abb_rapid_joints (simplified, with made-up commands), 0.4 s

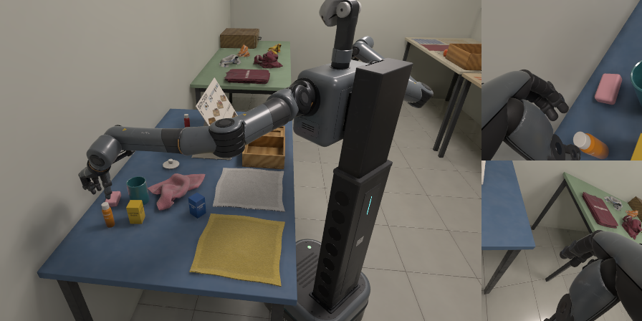R joints -36 58 53 136 76 -80 11, 372 -479 265, 0 0 -100, 100 0 0, 96, tips 17 -13 122, 29 106 123, 6 107 125, -18 107 121. L joints -31 83 26 67 102 -50 -24, 359 790 147, 0 0 -100, -96 -29 0, 45, tips 16 -16 123, 26 -77 124, 6 -78 125, -13 -40 66. Torso joints 664. Base. Camera -599 968 789, 66 -54 -52, -63 -78 -1
T_ROB_R: MoveAbsJ [-36.1,57.6,52.5,135.9,75.8,-80.3,10.9], v10, fine, tool0;
T_ROB_R: g_MoveTo 96.0;
T_ROB_R: Set_thumb [16.8,-12.7,121.9];
T_ROB_R: Set_index [29.1,106.0,123.5];
T_ROB_R: Set_middle [5.6,107.0,124.6];
T_ROB_R: Set_ring [-18.0,106.8,121.1];
T_ROB_L: MoveAbsJ [-31.2,82.9,25.6,67.3,102.4,-49.9,-23.8], v10, fine, tool0;
T_ROB_L: g_MoveTo 44.9;
T_ROB_L: Set_thumb [16.3,-16.3,123.5];
T_ROB_L: Set_index [26.3,-77.5,124.4];
T_ROB_L: Set_middle [5.6,-77.8,124.7];
T_ROB_L: Set_ring [-13.1,-40.2,66.5];
Set_torso [663.5];
Set_base [0.0,0.0,0.0];

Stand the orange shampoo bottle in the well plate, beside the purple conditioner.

T_ROB_L: MoveAbsJ [-29.7,81.4,23.5,66.9,101.8,-48.7,-24.8], v50, fine, tool0;
T_ROB_L: g_MoveTo 39.9;
T_ROB_L: Set_thumb [16.5,-17.6,123.5];
T_ROB_L: Set_index [26.3,-75.5,124.4];
T_ROB_L: Set_middle [5.6,-75.7,124.7];
T_ROB_L: Set_ring [-13.1,-40.2,67.5];
Set_base [0.3,0.1,0.0];
